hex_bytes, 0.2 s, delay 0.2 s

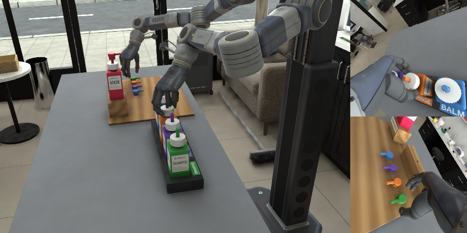R -229 570 1564, 0 100 0, -53 0 -85, 53, tips 15 13 124, 24 81 125, 6 81 125, -10 40 66, -22 39 59. L -41 476 967, -1 100 0, 66 0 76, 49, tips 15 -15 124, 24 -79 125, 7 -79 126, -10 -40 66, -22 -39 60. Base. Camera 627, -2 46 89, 100 3 0

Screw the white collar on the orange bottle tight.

80080080080080080072280080080080080080080080080080080080080080080080080080080E7FC7E87CC800800800800800800800800800800800800800800800800800800
